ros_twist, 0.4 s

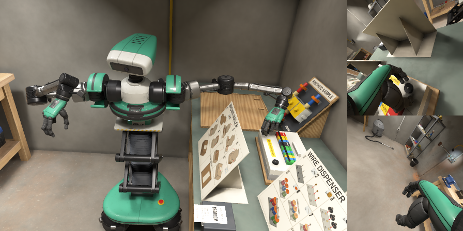R 406 -293 207, 0 1 -100, 83 -56 0, 55, tips 15 12 124, 24 82 125, 6 82 125, -10 41 66, -21 39 60. L 195 709 100, 2 0 -100, -72 70 -1, 40, tips 15 -19 124, 24 -74 125, 6 -74 125, -10 -41 66, -22 -39 59. Base. Camera 1343 206 826, -87 0 -49, -1 100 3

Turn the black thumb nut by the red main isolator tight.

right_twist: {linear: {x: 0.000, y: 0.000, z: 0.000}, angular: {x: 0.00, y: 0.00, z: 0.00}}
right_gripper: {position: 0.055}
right_thumb: {thumb_x: 0.000, thumb_y: 0.000, thumb_z: 0.000}
right_index: {index_x: 0.000, index_y: 0.000, index_z: 0.000}
right_middle: {middle_x: 0.000, middle_y: 0.000, middle_z: 0.000}
right_ring: {ring_x: 0.000, ring_y: 0.000, ring_z: 0.000}
right_little: {little_x: 0.000, little_y: 0.000, little_z: 0.000}
left_twist: {linear: {x: -0.005, y: -0.006, z: 0.003}, angular: {x: -0.02, y: 0.03, z: 1.91}}
left_gripper: {position: 0.040}
left_thumb: {thumb_x: 0.000, thumb_y: 0.000, thumb_z: 0.000}
left_index: {index_x: 0.000, index_y: 0.000, index_z: 0.000}
left_middle: {middle_x: 0.000, middle_y: 0.000, middle_z: 0.000}
left_ring: {ring_x: 0.000, ring_y: 0.000, ring_z: 0.000}
left_little: {little_x: 0.000, little_y: 0.000, little_z: 0.000}
cmd_vel: {linear: {x: 0.000, y: 0.000}, angular: {z: 0.000}}
